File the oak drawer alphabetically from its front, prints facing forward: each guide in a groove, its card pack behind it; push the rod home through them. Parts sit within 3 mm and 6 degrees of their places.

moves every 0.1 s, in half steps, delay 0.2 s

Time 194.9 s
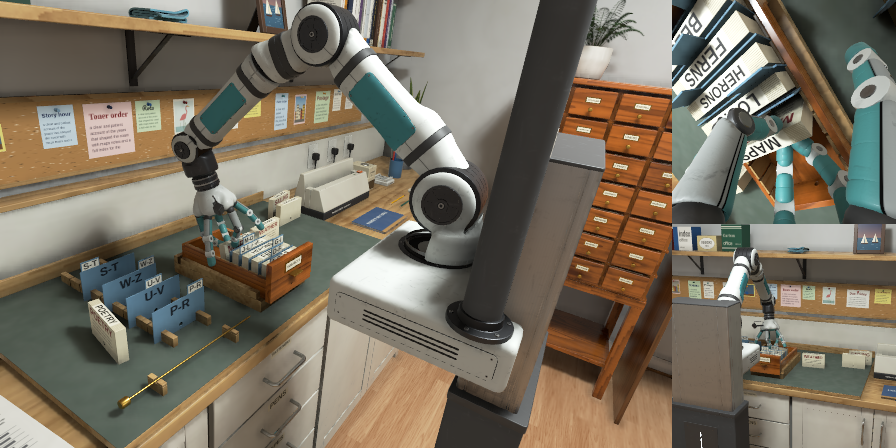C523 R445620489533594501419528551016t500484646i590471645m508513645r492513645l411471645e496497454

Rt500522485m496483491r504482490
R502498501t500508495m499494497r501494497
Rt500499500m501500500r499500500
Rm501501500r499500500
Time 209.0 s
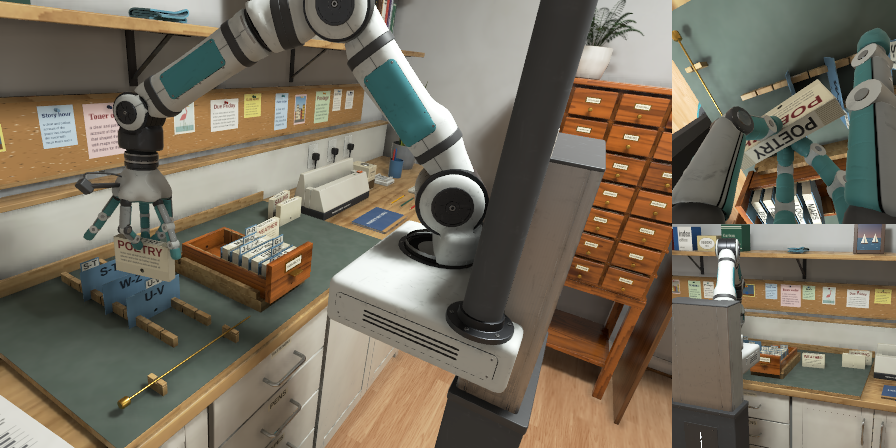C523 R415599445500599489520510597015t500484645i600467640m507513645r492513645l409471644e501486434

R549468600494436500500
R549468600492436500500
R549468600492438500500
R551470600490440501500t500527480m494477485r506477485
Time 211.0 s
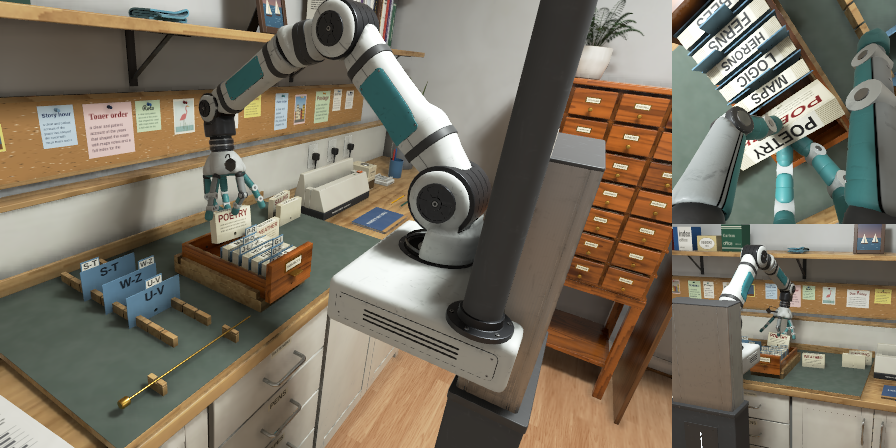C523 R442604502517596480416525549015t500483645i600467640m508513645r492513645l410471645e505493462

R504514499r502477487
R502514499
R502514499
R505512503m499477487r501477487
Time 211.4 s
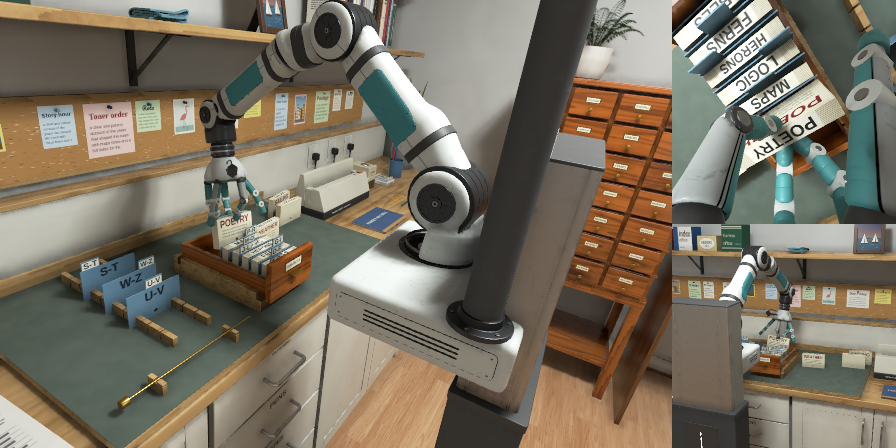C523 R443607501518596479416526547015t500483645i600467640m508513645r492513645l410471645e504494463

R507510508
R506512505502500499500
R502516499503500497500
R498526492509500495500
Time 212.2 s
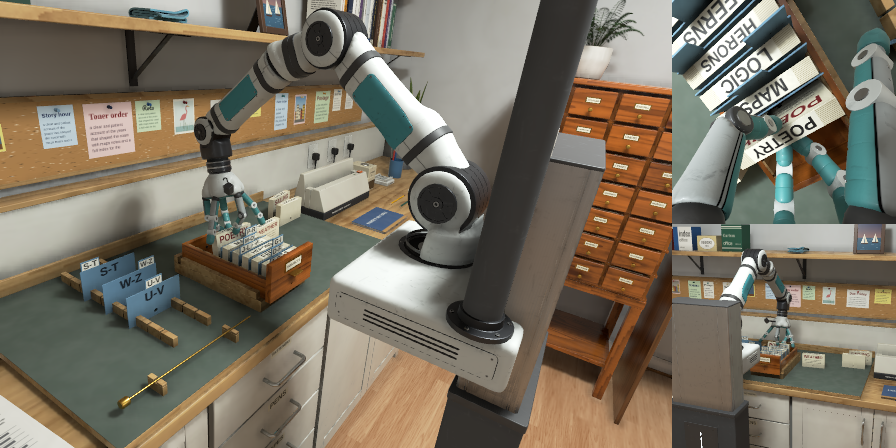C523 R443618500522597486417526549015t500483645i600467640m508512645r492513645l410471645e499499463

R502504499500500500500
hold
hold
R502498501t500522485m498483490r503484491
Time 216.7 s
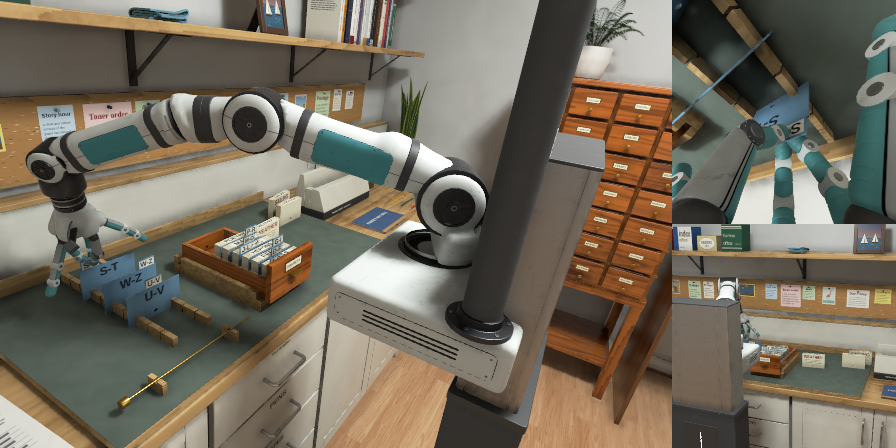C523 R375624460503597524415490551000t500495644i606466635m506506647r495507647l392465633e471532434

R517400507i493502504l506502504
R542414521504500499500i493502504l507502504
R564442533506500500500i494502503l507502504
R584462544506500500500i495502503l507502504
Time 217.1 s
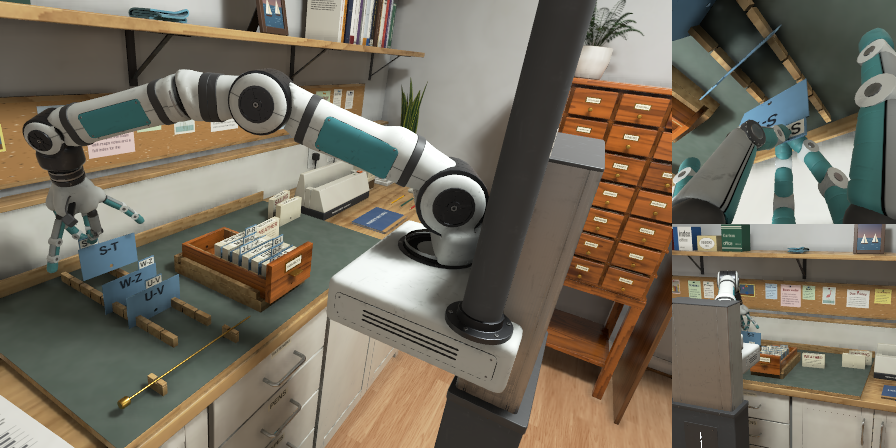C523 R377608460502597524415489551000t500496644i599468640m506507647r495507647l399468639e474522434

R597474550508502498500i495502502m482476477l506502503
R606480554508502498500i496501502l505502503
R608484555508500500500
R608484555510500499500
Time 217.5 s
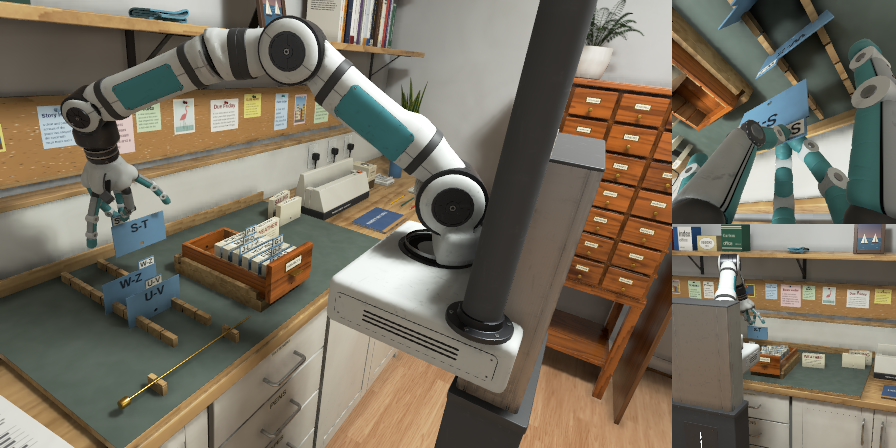C523 R394598470503596529415487550000t500496644i592470644m506507647r495507647l407470643e486502436

R608484555510502497500
R606490554508502498500
R603498553508500498500
R584512544508500498500
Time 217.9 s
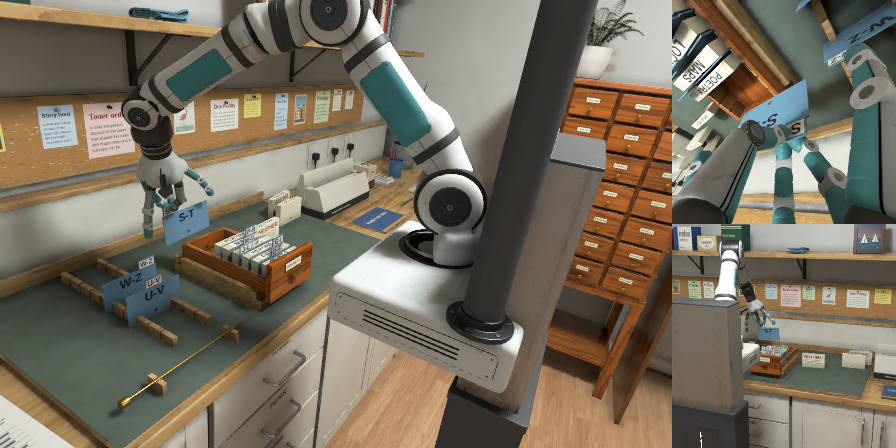C523 R417595482503593536415484550000t500496644i589471645m506507647r495507647l410471645e502487438

R552526526
R524526512
R509512503
R504500501r517477479l501500500
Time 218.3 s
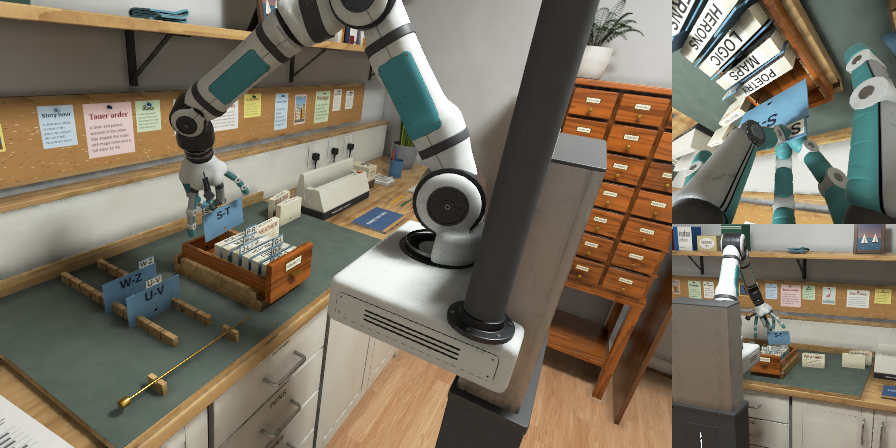C523 R434598491504592540415482549000t500496644i589471645m506507647r495507647l410471645e510481440

hold
hold
R515504493500498500500
R527512486499496498500
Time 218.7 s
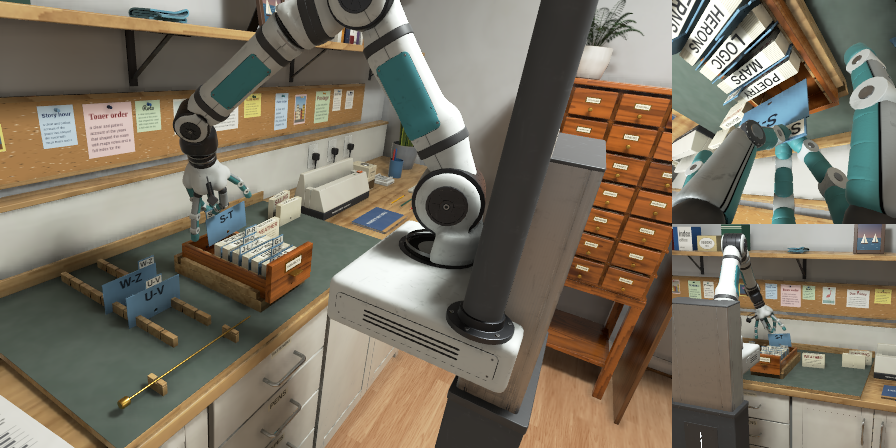C523 R435599492504591540415482549000t500496644i589471645m506507647r495507647l411471645e510481440

R521516487
R508520493500498500500
R498518494
R496510495
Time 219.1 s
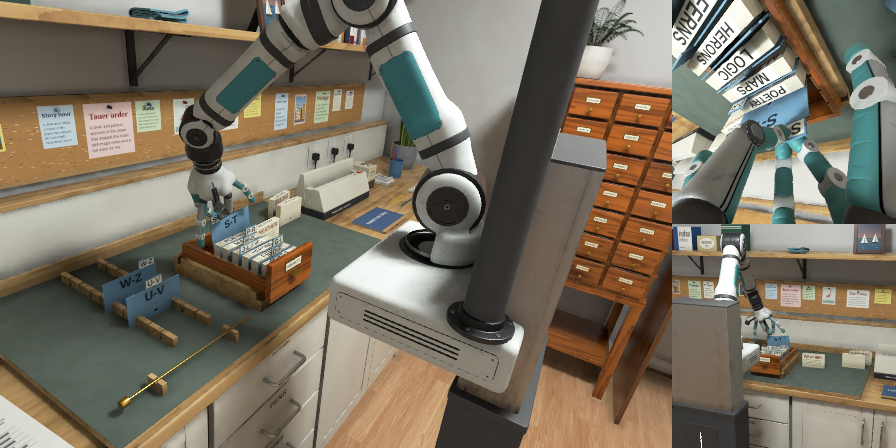C523 R439602489504591540414483547000t500496644i589471645m506507647r495507647l411471645e511480440

R496506499
R498508507497500503500
R505510509493500504500
R511510509492500507500
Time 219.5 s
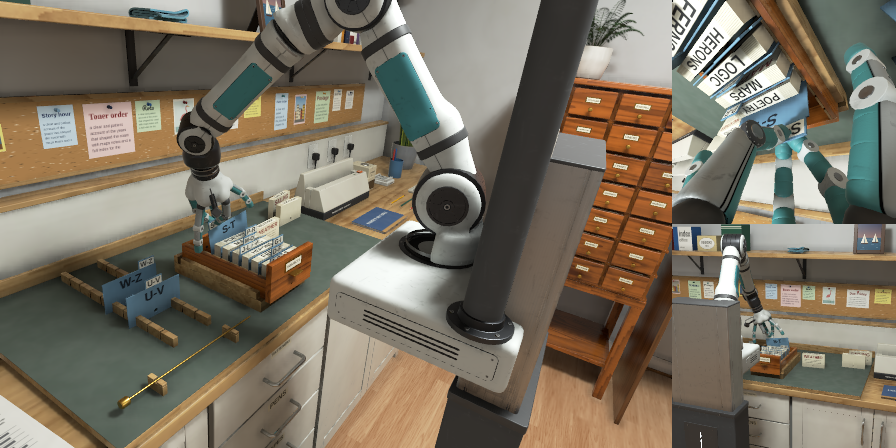C523 R437605489504592540413483547000t500496644i589471645m506507647r495507647l411471645e509482440

R510504505493500504500
R507500502
hold
R502498499t500526478r517478480
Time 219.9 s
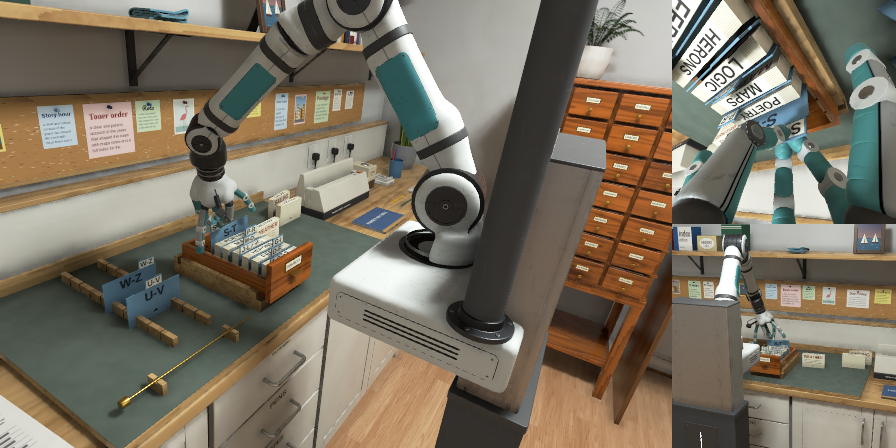C523 R438607490501594535414483548000t500496644i589471645m506507647r495507647l411471645e510482442

R502500501t500520485m486481484r513483486
R506514507495500504500t500507495m495493495r505494496
R509528510490498507500t500499500m500501500r500500499
R509532510492498507500r500500499
R508530506495500504500m500500499r500500499
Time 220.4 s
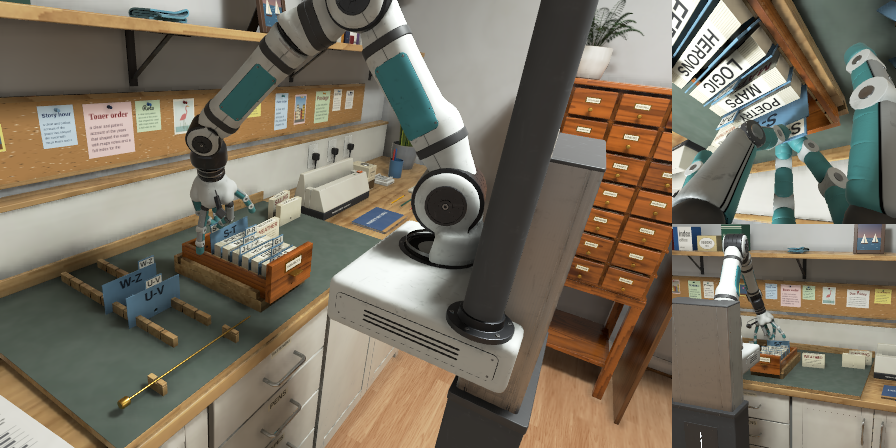C523 R438609490500594534414483548000t500495644i589471645m506507648r494507648l411471645e510482443

R504518501t500500499m500500499r500500499
Rt500497499i502500499m501502499r499502499l498499499
Rt500493500i509497495m502504499r498504499l491497495
R502496501t500491501i513496492m502503499r498503499l487496492
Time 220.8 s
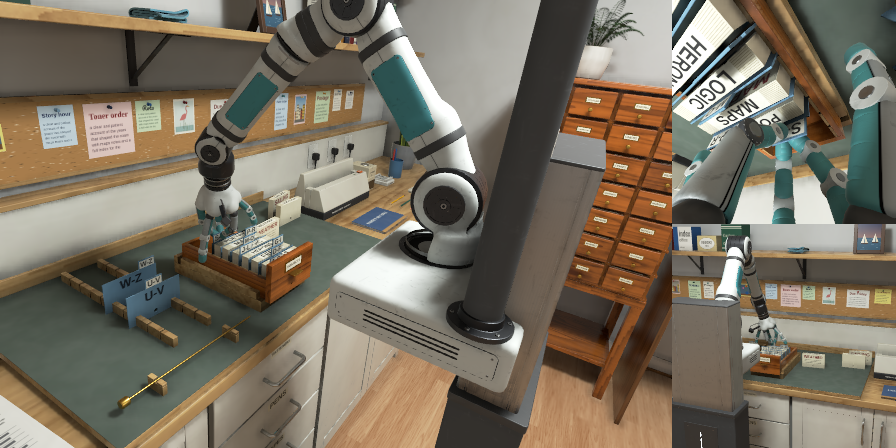C523 R439615492497596529414482549004t500493645i589471645m507509648r493509648l411471645e508484445

R502492501t500494502i513496492r499502500l487496492
R502488501t500498502i512496491l486495490
R502472501i510497493l489496493
R504456505t500498500i508497494m501502500r499502500l491497494
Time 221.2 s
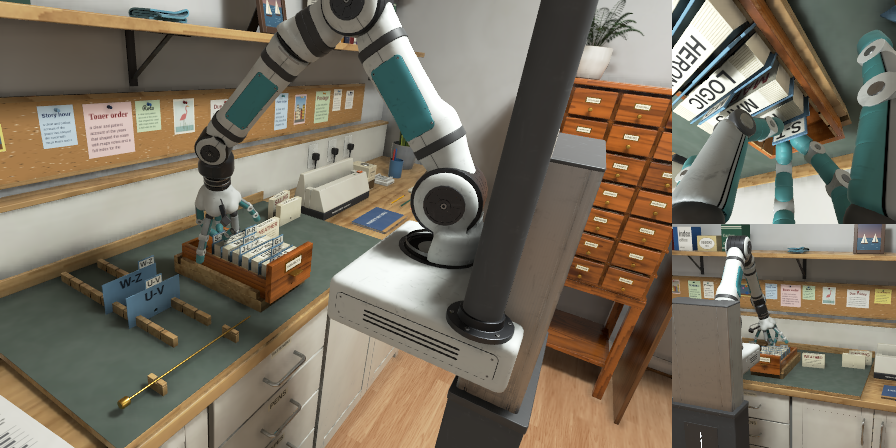C523 R439615492497596529414482549014t500485645i600467639m509512646r491512646l400468639e508483445

R504442526498498499500t500494500i505498495m503505500r497505500
R503442551497498497500t500491500m505507500r495507500
R501468581496496495500t500492500i501500499m505506500r495506500
R503498601496494493500i504499496l499500498
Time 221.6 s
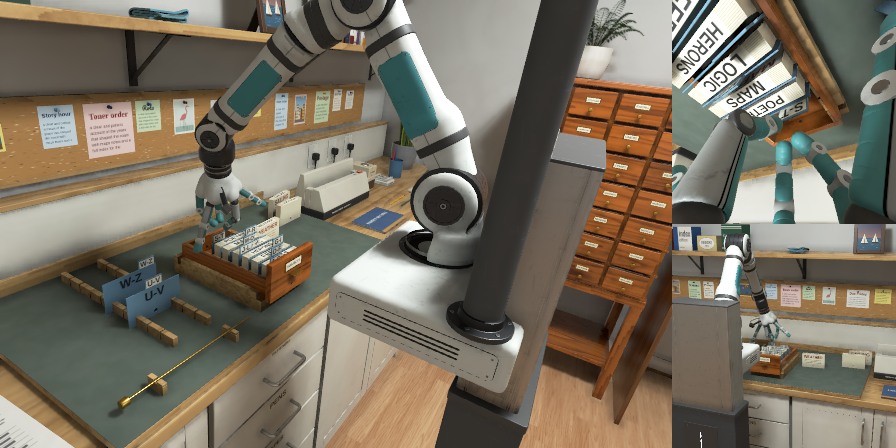C523 R439605495497596528414483548021t500481646i611464631m511515646r490515647l388464630e514480445

R502512612496494493500i504499496r498502500
R502514612496494493500l497499497
R504514610496494493500i504499496m500501500
R503516608498494494500l496499496
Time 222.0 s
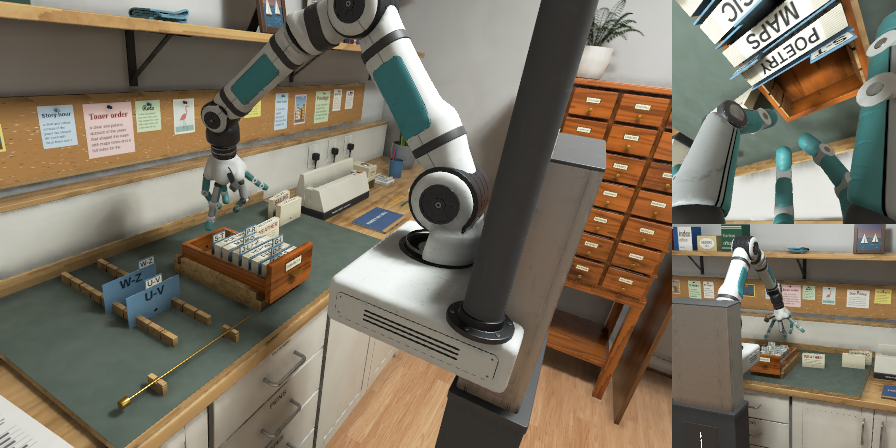C523 R439604514501597525412489545033t500475646i610464632m515519646r486520647l390464632e510485454

R504516610498494494500i504499496
R504516610496494493500
R504516610496494493500l498499498
R503516608496496495500
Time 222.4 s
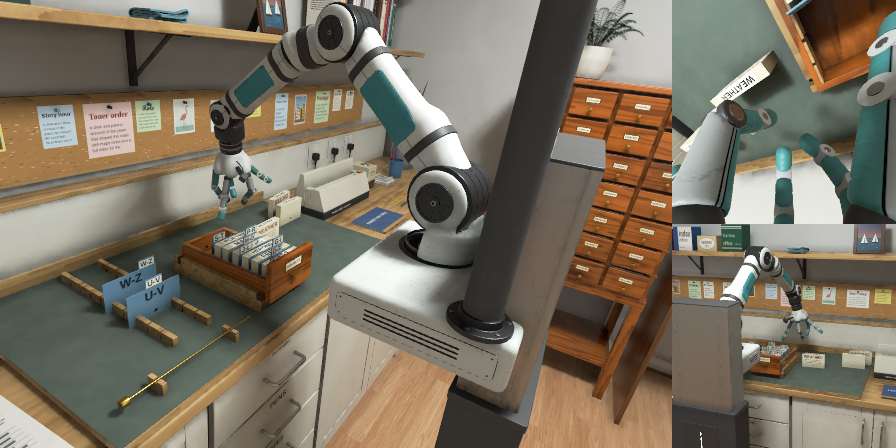C523 R439607539505597522409495542034t500475646i611464631m515520646r485520647l389464631e505497468

R503516599496496495500
R500518590498494494500
R500522569499496496500
R501522544
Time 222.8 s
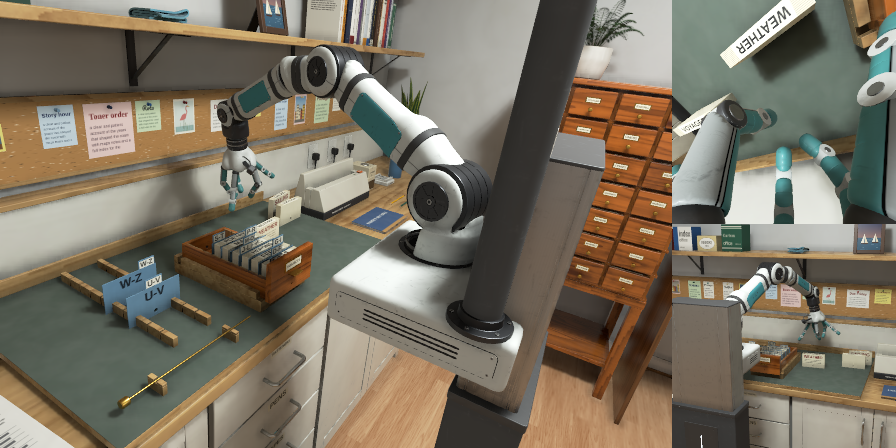C523 R440612562510598518408502538034t500475646i611464631m515520646r485520647l389464631e501515482

R502514522
R502504506
hold
hold
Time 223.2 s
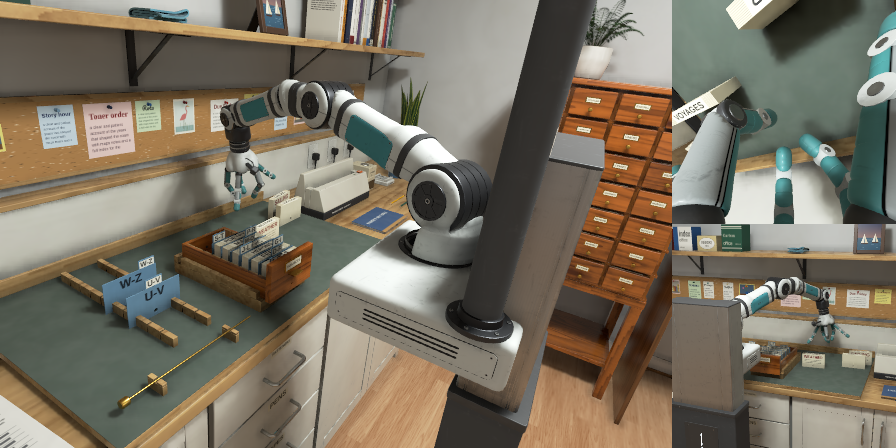C523 R440617573511598517407504536034t500475646i611464631m515520646r485520647l388464630e499531488

R502498499500498500500
hold
R501498498500500500500 B500498500
B500489500
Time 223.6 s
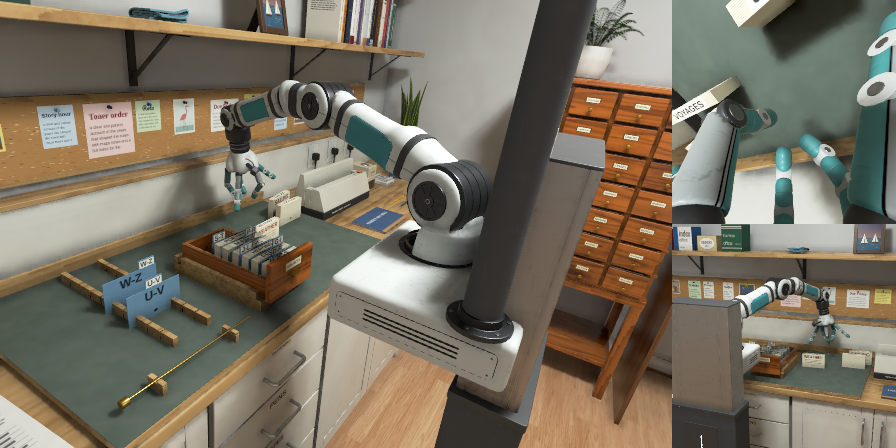C523 R440617573511598518407504536034t500475646i611464631m515520646r485520647l388464630e499531488

B500474500
B500459501
B500450501
B501446501
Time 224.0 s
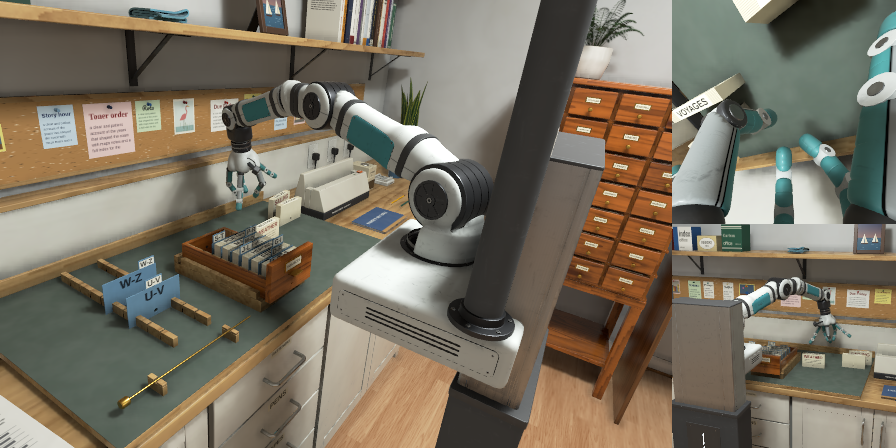C523 R441616576511598518407504536034t500475646i611464631m515520646r485520647l388464630e502531493

R501496498 B501449500
B500458500
B500471500
B500487501
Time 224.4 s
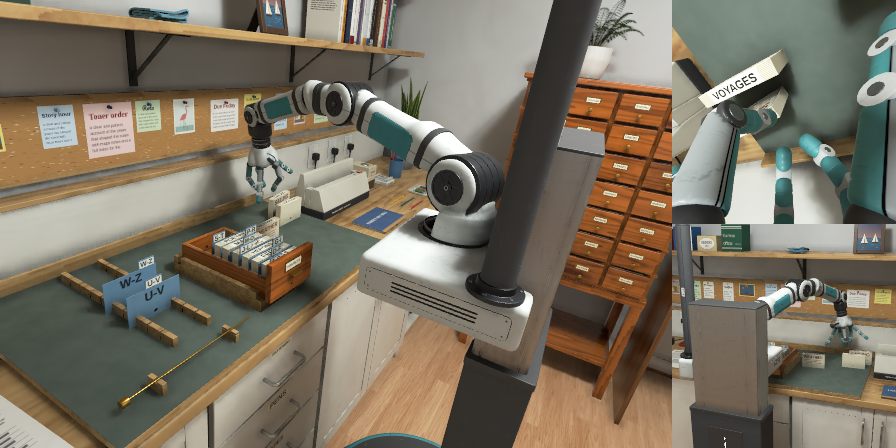C523 R454617597511598518407504536034t500475646i611464631m515520646r485520647l388464630e513531512

hold
hold
hold
hold
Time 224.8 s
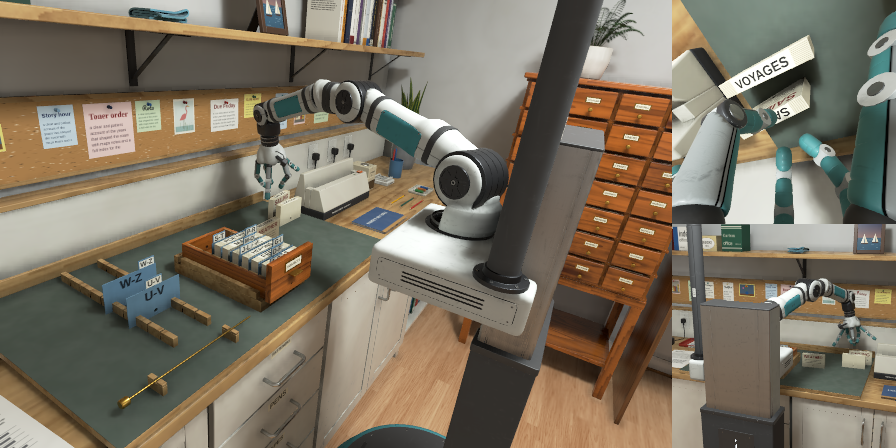C523 R457616603511598517407504536034t500475646i611464631m515520646r485520647l388464630e517531518

hold
hold
hold
hold
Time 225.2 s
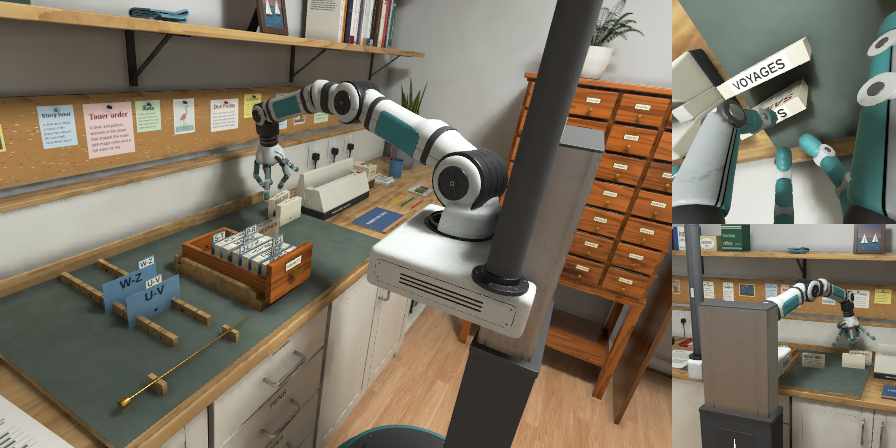C523 R457617603511598518407504536034t500475646i611464631m515520646r485520647l388464630e517531518

R504514501
R507532502
R507546504
R507546504t500501500i502499498m499499500r501499500
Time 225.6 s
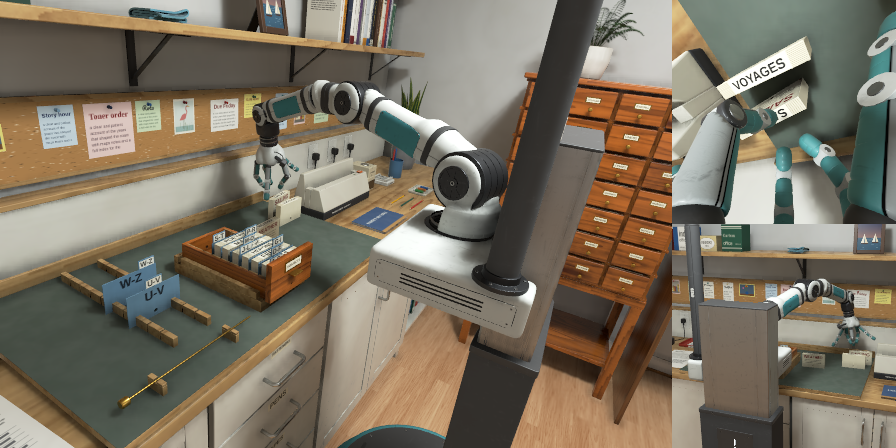C523 R457618603511598518407504536034t500475646i611464631m515520646r485520647l388464630e517532519

R507540502t500505500m497496500r503496500
R502528499t500508500m495493500r505493500
R501516498t500510500m494491500r506491500
Rt500504498m498497498r503497498l499500499
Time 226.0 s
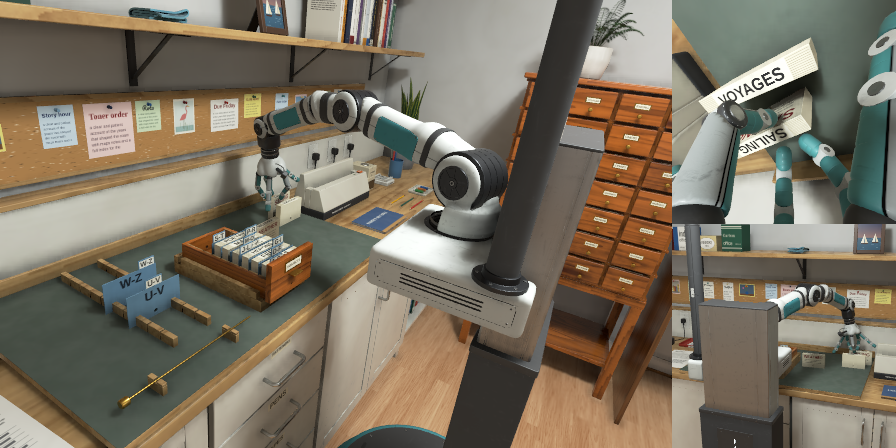C523 R458628604511598517407504536031t500476646i611464631m514519646r486519647l388464630e517537520

Rt500513492i499500500m493491493r507490493l501500501
Rt500523484i497501503m488483487r512483486l504501503
Rt500527480i494502505m487480484r514479483l506502505
Ri494502505m489480485r512479484l506502505
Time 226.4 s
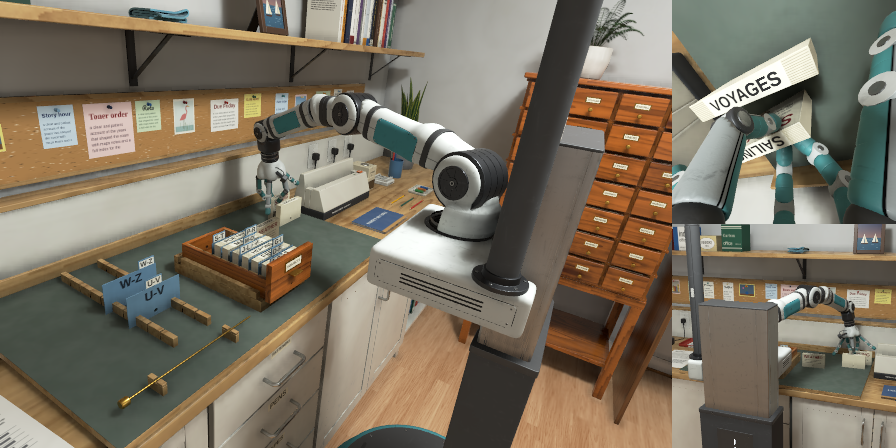C523 R458630604511598518407504536019t500482646i610464632m510514646r491514646l389464631e516538520

Rt500527481i494502504m490480486l506502505
R502492499i495502504l506502505
R502474499i496501503r510479485l506502504
R501450498i495502503m491479486l503501502
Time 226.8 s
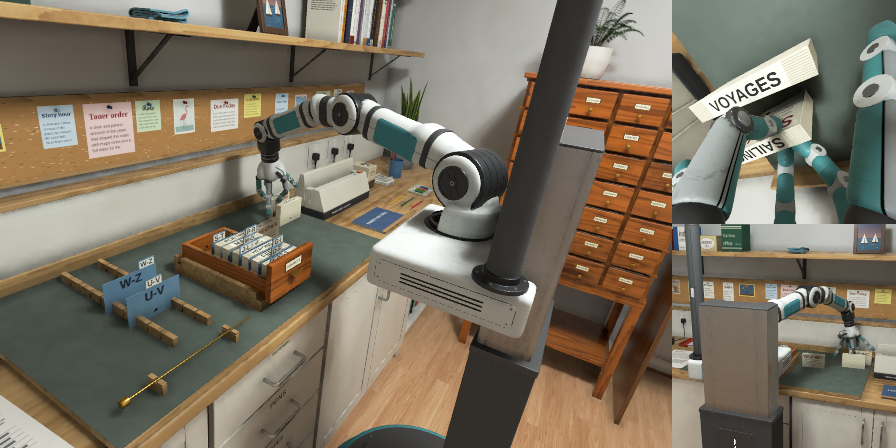C523 R458630604511598518407504536015t500484645i603466638m507513644r493513645l395466636e517538520

R503418495i499500501r510478485
R505398490500502500500r509478485l503501502
R513410467i498501501
R521436444502502499500i499500501m492479486
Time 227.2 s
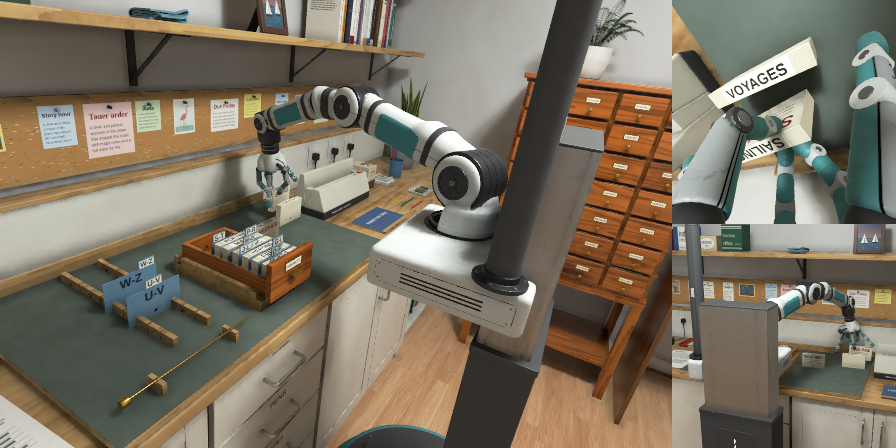C523 R458620604511598518407504536015t500484645i598468641m507513644r493513645l401468640e517532519

R528458425502502499500
R530480412500504500500i499500501r509478485
R533496402500504500500i500500499m493478486r508477485
R538504397500504500500
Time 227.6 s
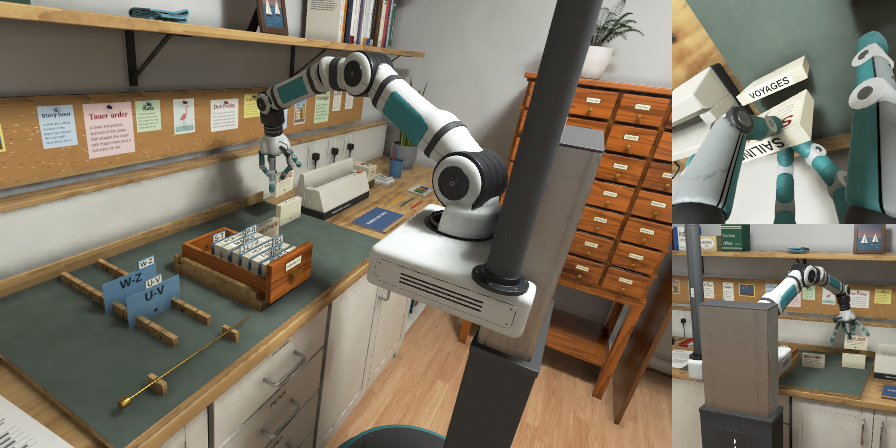C523 R462605593511598518407503537015t500484645i598468641m507513644r493513645l404469642e522511511

R538506390500504500500
R540506390500504500500
R540508390500504500500
R539518392500504500500
